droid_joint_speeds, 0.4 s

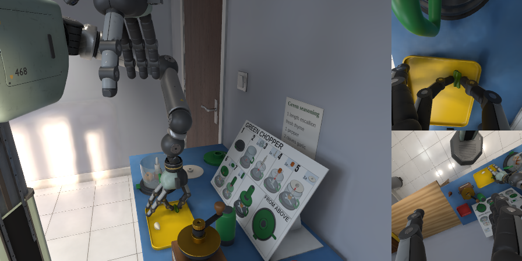R joints 154 34 -128 116 -72 46 72, 441 -202 1379, 0 0 -100, 0 100 0, 126, tips 0 -75 145, 23 74 147, 0 74 147, -23 74 147. L joints 70 28 -110 95 -62 -20 -1, 438 131 883, 0 -1 -100, 91 41 0, 10, tips 0 15 145, 23 -91 137, 0 -12 147, -23 -96 135. Torso joints 928. Base. Camera 584 -583 1436, -9 93 -35, 100 10 -1

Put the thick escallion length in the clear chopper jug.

[0.00, 0.00, 0.00, 0.00, 0.00, 0.00, 0.00, 0.00, 0.000, 0.000, 0.000, 0.000, 0.000, 0.000, 0.000, 0.000, 0.000, 0.000, 0.000, 0.000, 0.17, 0.16, 0.10, 0.34, -0.23, 0.05, 0.19, 1.00, 0.000, 0.000, 0.000, 0.000, 0.000, 0.000, 0.000, 0.000, 0.000, 0.000, 0.000, 0.000, 0.000, 0.000, 0.000, 0.000]
